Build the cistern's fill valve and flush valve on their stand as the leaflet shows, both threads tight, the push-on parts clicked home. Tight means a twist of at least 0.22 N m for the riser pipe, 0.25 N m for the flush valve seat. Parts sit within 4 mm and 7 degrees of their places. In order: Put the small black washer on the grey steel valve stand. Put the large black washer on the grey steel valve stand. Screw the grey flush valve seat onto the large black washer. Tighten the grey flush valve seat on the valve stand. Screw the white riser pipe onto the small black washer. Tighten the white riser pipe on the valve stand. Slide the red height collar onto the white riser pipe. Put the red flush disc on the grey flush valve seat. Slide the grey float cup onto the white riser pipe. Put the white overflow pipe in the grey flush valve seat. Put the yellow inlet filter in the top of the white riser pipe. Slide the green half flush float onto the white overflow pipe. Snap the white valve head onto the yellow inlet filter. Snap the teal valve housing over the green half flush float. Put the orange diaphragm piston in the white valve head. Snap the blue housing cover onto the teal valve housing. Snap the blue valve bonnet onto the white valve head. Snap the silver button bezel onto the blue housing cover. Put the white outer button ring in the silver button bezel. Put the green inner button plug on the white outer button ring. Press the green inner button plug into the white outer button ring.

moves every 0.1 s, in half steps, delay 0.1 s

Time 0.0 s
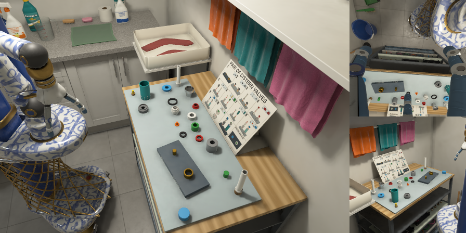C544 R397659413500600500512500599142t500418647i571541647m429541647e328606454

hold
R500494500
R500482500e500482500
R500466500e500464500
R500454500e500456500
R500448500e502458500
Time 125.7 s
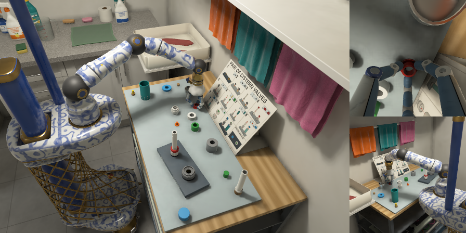C544 R531736517500600500600500503026t500481647i520511646m481511647e455644517

Rt500512494i486492493m514491492
Rt500511495m513492493
Rm513493494
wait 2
R500484496
R502468489
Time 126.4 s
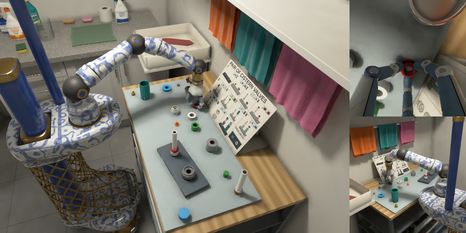C544 R531736517500600500600500503024t500482646i518511645m482510646e455643517

R504456466e498478490
R510450441
R511452421
R510454408
R509458405
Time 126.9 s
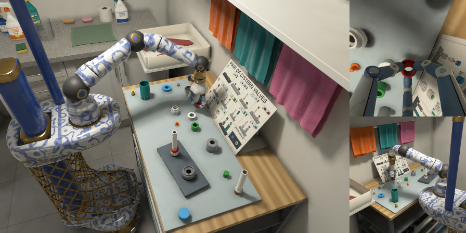C544 R533723503500600501600500503024t500482646i518511645m482510646e457635510

R506462404e514478463
R502468403
R499472402
R499476400
R496478399
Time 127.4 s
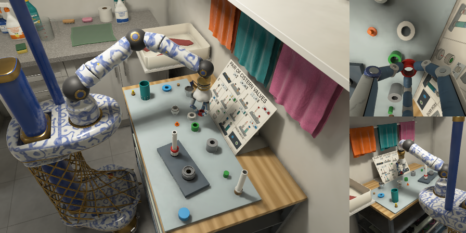C544 R534714476500600501600500503024t500482646i518511645m482510646e460628498

R494482400e514492458
R490484399
R487490398
R485492399
R483496398
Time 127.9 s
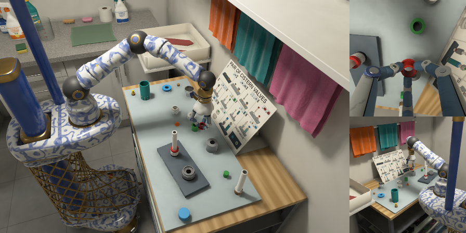C544 R532710448500600501600500503024t500482646i518511645m482510646e464626485

R480500401e514504452
R478506402
R475510400498500501500
R473512399
R474516403
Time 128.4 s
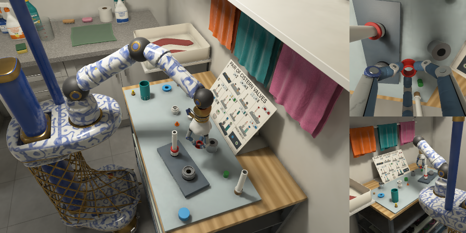C544 R526711420500600500600500503024t500482646i518511645m482510646e467627470

R475518407
R478518414e512524446
R483514434
R491510454
R496506472500500500500
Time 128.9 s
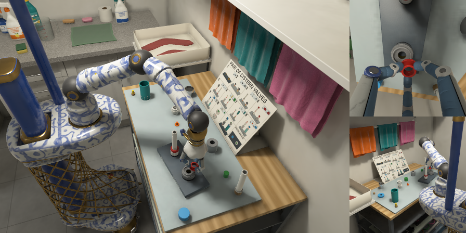C544 R520716397500600500600500503024t500482646i518511645m482510646e469632456

R497502482
R499500492
hold
hold
R493502511
